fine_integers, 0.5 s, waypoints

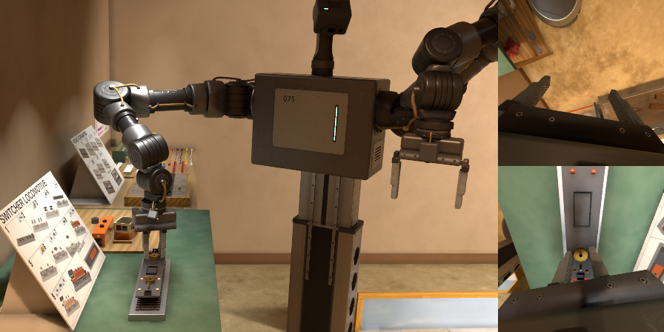R 413 -317 72, -1 0 -100, 74 -68 -1, 31. L 440 366 349, 0 0 -100, 0 100 0, 110. Base. Camera 1477 489 605, -88 -44 -21, -45 89 4
41332,-31717,7200,-28728,-12649,110,3089,43956,36647,34901,8,-31414,-1,11000,0,0,0

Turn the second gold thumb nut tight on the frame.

41301,-31711,7181,-16721,-26520,46,3089,43948,36632,34910,7,-31415,1,11000,-1,-6,4
